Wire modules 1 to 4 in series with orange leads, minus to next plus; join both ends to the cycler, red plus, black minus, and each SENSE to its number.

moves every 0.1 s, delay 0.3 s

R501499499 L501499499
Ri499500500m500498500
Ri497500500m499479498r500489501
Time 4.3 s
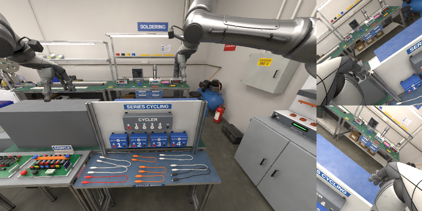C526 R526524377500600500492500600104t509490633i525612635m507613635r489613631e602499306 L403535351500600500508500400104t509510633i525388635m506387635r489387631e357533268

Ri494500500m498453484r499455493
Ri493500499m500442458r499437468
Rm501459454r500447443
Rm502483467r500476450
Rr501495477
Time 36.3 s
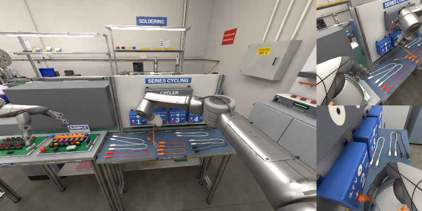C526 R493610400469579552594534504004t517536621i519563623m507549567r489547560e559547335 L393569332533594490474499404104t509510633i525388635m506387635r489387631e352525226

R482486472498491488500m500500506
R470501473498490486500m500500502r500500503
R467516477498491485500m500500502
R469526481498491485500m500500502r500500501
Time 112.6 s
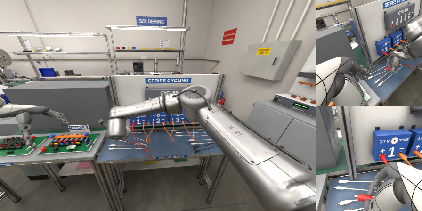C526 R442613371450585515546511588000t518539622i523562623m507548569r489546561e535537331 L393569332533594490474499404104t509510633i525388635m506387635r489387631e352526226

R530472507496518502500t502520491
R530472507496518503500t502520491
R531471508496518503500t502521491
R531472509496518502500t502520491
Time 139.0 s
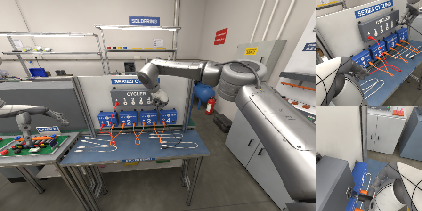C526 R499571395468585542594534502000t518538622i519562623m507548567r488546560e563517328 L393569332533594490474499404104t509510633i525388635m506387635r489387631e352525226

R502498501500502500500t501511496i502489494m500500501
R502497506499505500500t501513495i503486493
R501497507498505500500t501514495
R500498506t501514495
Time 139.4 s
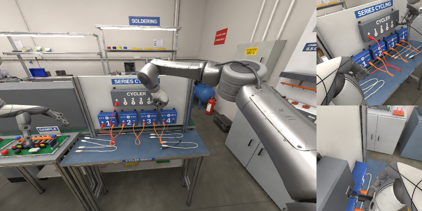C526 R499571395468585542594534502001t518538622i519562624m507548567r488546560e563517328 L393569332533594490474499404104t509510633i525388635m506387635r489387631e352526226

R500499504t501514494m500500499
Rt501514494
R501500501501500500500t502517493i502483491
R501500502502501500500t502520491i502480488
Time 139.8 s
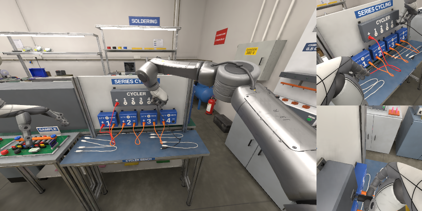C526 R499570398470586542594534496000t518538622i520562623m507548568r488546560e559518329 L393569332533594490474499404104t509510633i525388635m506387635r489387631e352526226

R501500502t503523489i504478486
R501500502t503526487i505476484
R501500503501500501500t504529485i505473482
Rt504530484i506473481
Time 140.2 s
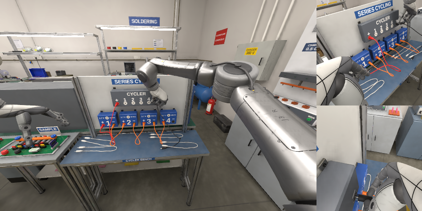C526 R499570399471585543594534496000t518538622i519561623m507548567r488546560e559518329 L393569332533594491474500404104t509510633i525388635m506387635r489387631e352526226

R502500503t504530484
R502500504t504530485i506473482
R502500504t504530484
R502500504t504530484
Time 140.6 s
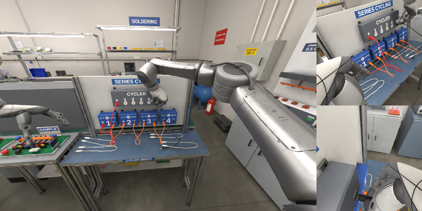C526 R499571400470585544594535497000t518538622i519561623m507548567r488546560e559519329 L393569332533594491474500404104t509510633i525388635m506387635r489387631e352526227

R502501505t504530484
Rt504530484
R503501506t504530484
R503501506t504530484
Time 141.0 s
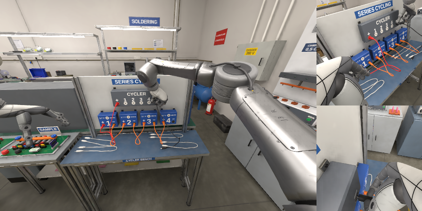C526 R499570400470585544594535497000t518538622i519560623m507548567r488546560e559519330 L393569332533594491474500404104t509510633i525388635m506387635r489387631e352526227

R503501507t503530485i506473481
R502502507t503530485
R502502508t503530485
Rt503530484
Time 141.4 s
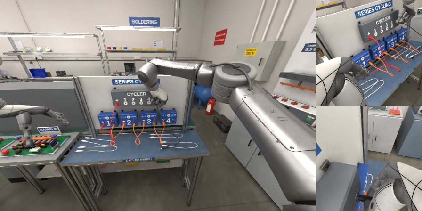C526 R499570401470585544594535497000t518538622i519560623m507548567r488546560e559519330 L393569332533594491474500404104t509510633i525388635m506387635r489387631e352526228

R503501506t503530485
R502501507t504530484
Rt504530484
Rt503530485
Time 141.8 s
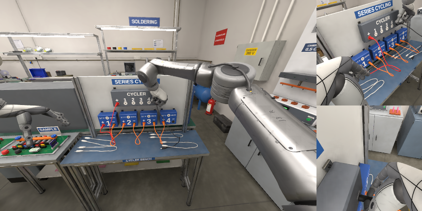C526 R499571402470585544594535497000t518538622i519560622m507548567r488546560e558519330 L393569332533594491474500404104t509510633i525388635m506387635r489387631e352526227

Rt503530485
Rt503530485
Rt503530485
R502500505t502516494i503485492
R502499501t500501500i500499500
R501499498t500499500i500501500
hold
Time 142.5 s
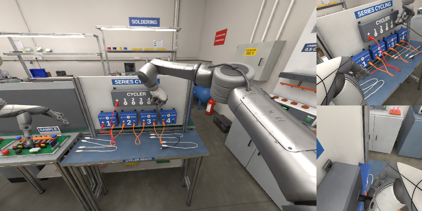C526 R499571402470585544594535497000t518538622i519560622m507548567r488546560e558520330 L393569333533594491474500404104t509510633i525388635m506387635r489387631e351527228

R501499496t500499500
R501498495t500499500i500501500
R503494493t499495500i499505500m500500501r500500501
R505489489t499495500i499508500m500499506r500498505
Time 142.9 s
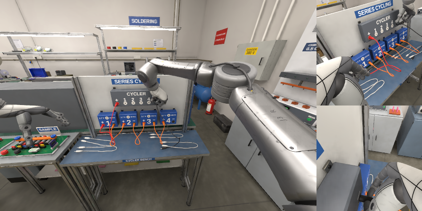C526 R499571401470584544594535496003t517536622i519562623m507548567r488546560e558519329 L393570332533594490474499404104t509510633i525388635m506387635r489387631e352526226

R509483483500497499500m500498508r501499506
R514478477500491497500t500499500i500503501m500498508r501499506
R521480473500486495500i500500501m500500506r500499506
R528485473500483494500m500501504r500499505
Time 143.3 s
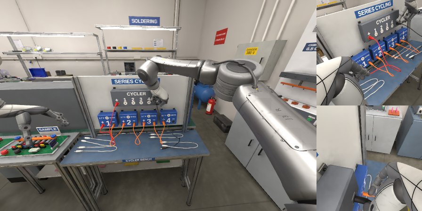C526 R501566396470585544594534498010t517531622i518569623m507547573r489545564e563515328 L393569332533594490474499404104t509510633i525388635m506387635r489387631e352525226

R532496477499483494500m500501503r500499503
R535508482499483494500
R534519488499482494500
R532525491499482494500
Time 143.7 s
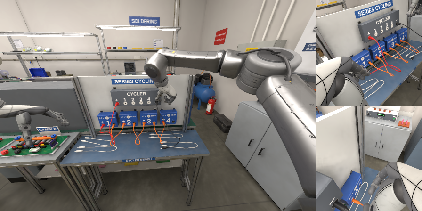C526 R512561385467587537594527521011t517531622i518570624m507547579r489544571e579509323 L393569332533594491474500404104t509510633i525388635m506387635r489387631e352526226

R529529494500483494500
R527531495500483494500
R525532496500483495500
R523533497500483495500e524514492
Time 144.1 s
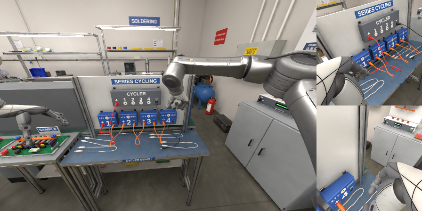C526 R524570381467590529588519543011t517531622i518570624m507547580r489543571e593512319 L393569332533594490474500404104t509510633i525388635m506387635r489387631e352526226

R522535498500483494500e520513493
R520535498500483494500
R519535498500483495500
R518536498500483495500
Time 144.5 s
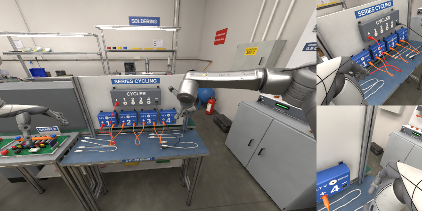C526 R535586380468593519573511567011t517531622i518570624m507547580r489543571e608519315 L393569332533594491474499404104t509510633i525388635m506387635r489387631e351526226

R518537498500483495500
R517538498500483495500
R515537498501483495500
R515537498501484494500
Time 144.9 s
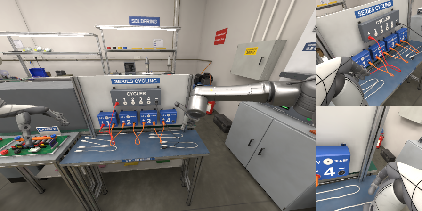C526 R542601379472595512557506582011t517531622i518570624m507547580r489543571e614524313 L393569332533594491474500404104t509510633i525388635m506387635r489387631e351526226

R513538499500484494500e506515500
R509539499500483495500e503515502
R503538500501483495500e498516506
R498538499501484495500
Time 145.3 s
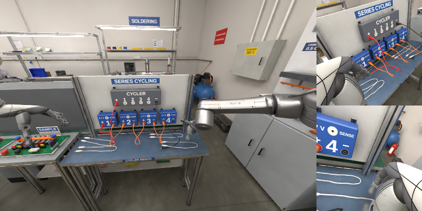C526 R548618378478597506534502594011t517531622i518570624m507547580r489543571e619532311 L393569332533594491474499404104t509510633i525388635m506387635r489387631e351526226

R495533500500487496500
R495526500
R497518499501498500500
R498511498
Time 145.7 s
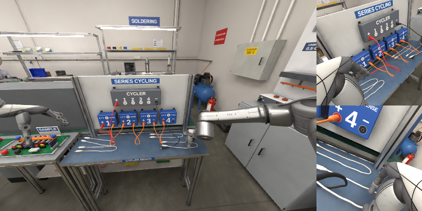C526 R549635378485599501510500600011t517531622i518570624m507547580r489543571e619539313 L393569332533594490474499404104t509510633i525388635m506387635r489387631e351526226

R500506498
R501502500500501500500
hold
R500499499
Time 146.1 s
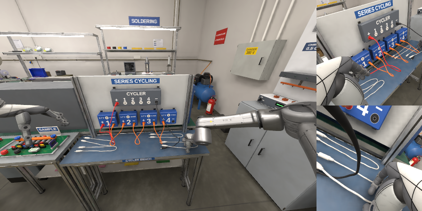C526 R548643378486599501505500600011t517531622i518570624m507547580r489543571e617545316 L393569332533594490474499404104t509510633i525388635m506387635r489387631e351526226

hold
R500501499t500503500i500497500
R501503499t500504500i500495500
R501503499t501504500
Rt501504500i501496500
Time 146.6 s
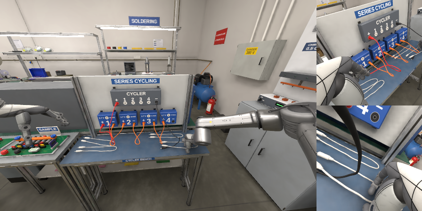C526 R548643379486599501506500600010t517532622i518569624m507547580r489543571e617545316 L393569332533594490474499404104t509510633i525388635m506387635r489387631e351526226

Rt500504501i500496501
Rt500504501
Rt500504501i500496501
Rt501505500i501496500
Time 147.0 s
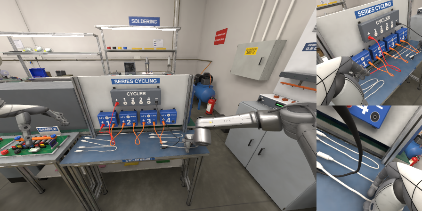C526 R548643379486599501506500600003t517536622i519564623m507547580r489543571e617545316 L393569332533594490474499404104t509510633i525388635m506387635r489387631e351526226

Rt501505500i501496500
Rt501505500i501496500
R505502498500499500500i500496500
R512501498t500502500i499498500
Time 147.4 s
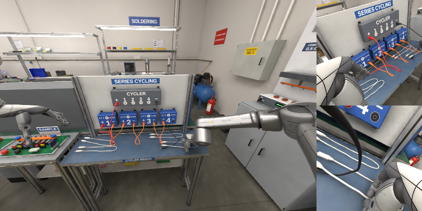C526 R548643379486599501506500600000t518541622i520559623m507547580r489543571e617545316 L393569332533594490474499404104t509510633i525388635m506387635r489387631e351526227

R520501498500498500500t501508496i501492496m499500499r500500499
R526501497500497500500t502517492i503485491m500500497r500500497
R528501497500497500500t503523489i505480487m500500496
R528500497500497500500t502521490i504481488r500500497
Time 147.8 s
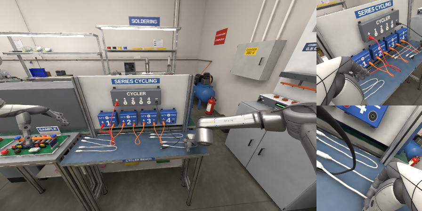C526 R552643378486599501504499600000t518542623i519558624m507547580r489543571e620545314 L393569332533594490474499404104t509510633i525388635m506387635r489387631e352526226

R526499497500497500500t502520491m500500497r500500497
R523499498t502519491m500500497r500500497
R516499498500499500500t502515493i503487492m500500497r500500497
Rt501509496i502492496m500500497r500501497
